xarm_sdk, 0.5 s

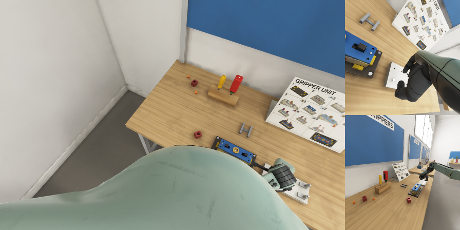R 372 -421 73, -18 -13 -97, 82 -57 -7, 16, tips 22 32 129, 23 81 131, 8 52 89, -13 48 80. Base. Camera 95 16 942, 49 12 -86, 24 -97 0
arm.set_servo_cartesian([371.6, -420.8, 73.2, -175.8, 12.2, 56.1])
arm.set_gripper_position(118)
arm.move_thumb(22.4, 31.6, 129.1)
arm.move_index(23.0, 81.0, 130.7)
arm.move_middle(8.0, 52.5, 89.4)
arm.move_ring(-13.4, 48.4, 79.8)
base.move(0.0, 0.0, 0.0)

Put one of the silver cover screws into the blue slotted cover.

arm.set_servo_cartesian([371.5, -420.9, 56.9, -176.0, 12.2, 56.1])
arm.set_gripper_position(65)
arm.move_thumb(22.4, 36.0, 129.2)
arm.move_index(23.5, 76.7, 130.8)
arm.move_middle(8.0, 53.1, 89.0)
arm.move_ring(-13.4, 49.1, 79.2)
base.move(-0.1, 0.0, 0.0)
